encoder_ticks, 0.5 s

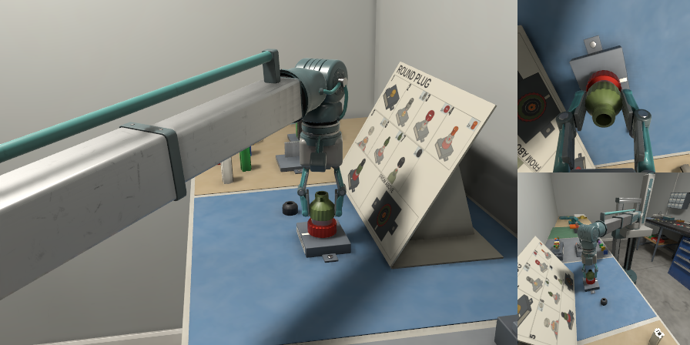R joints 43 93 246 238 0 -93 150, 741 -641 953, 0 0 -100, 22 97 0, 44. Torso joints 637. Camera -78 -467 1348, 93 -7 -36, -10 -99 -6
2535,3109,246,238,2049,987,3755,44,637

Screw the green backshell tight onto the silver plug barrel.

2535,3109,246,238,2049,987,3946,38,637
